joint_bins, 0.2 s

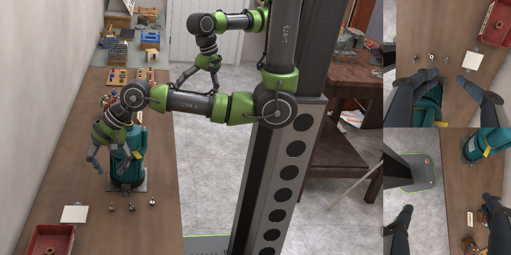R joints -23 -50 141 16 -110 25, 151 -162 1040, 28 11 -95, 96 -4 28, 126, tips 0 -75 146, 12 74 147, -12 74 147. L joints -12 -13 106 -14 -55 -157, 436 165 957, -1 0 -100, 99 10 -1, 33, tips 0 26 145, 12 -24 146, -12 -25 147. Torso joints 835. Base. Camera 388 1026 1607, -17 -85 -51, -99 14 9

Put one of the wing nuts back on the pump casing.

128 128 128 128 128 128 255 128 128 128 128 128 128 128 128 128 130 133 97 130 154 124 67 128 128 128 128 128 128 128 128 128 128 128 128 128
